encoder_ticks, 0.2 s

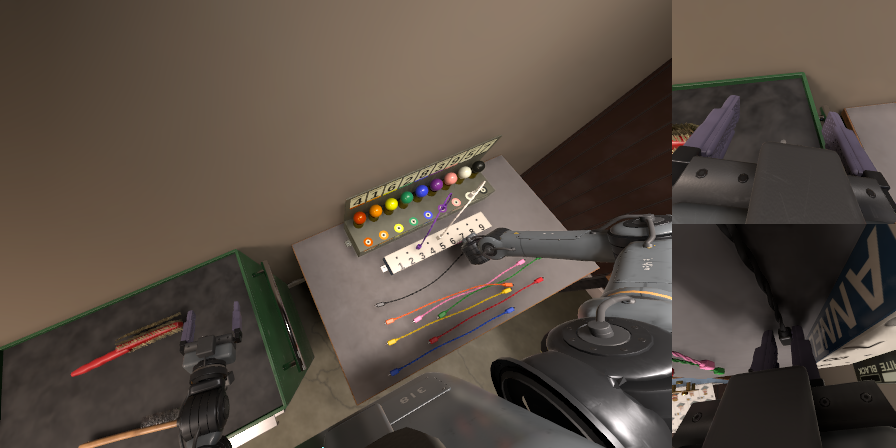R joints 19 73 -85 87 -18 -52 -8, 224 -634 18, 11 -62 -78, 99 16 1, 19. L joints -50 6 6 137 -10 -20 -3, 351 247 265, 91 -12 -40, -21 -96 -18, 94. Torso joints 596. Base. Head -25 68. Camera 211 -24 903, 33 -15 -93, -42 -91 0
2259,2875,1079,3033,1841,1454,1958,19,1485,2116,2112,3607,1934,1816,2015,94,596,0,0,2048,1764,2827

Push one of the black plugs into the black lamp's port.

2259,2875,1079,3033,1841,1454,1958,0,1485,2117,2112,3608,1934,1816,2015,94,596,0,0,2048,1765,2827
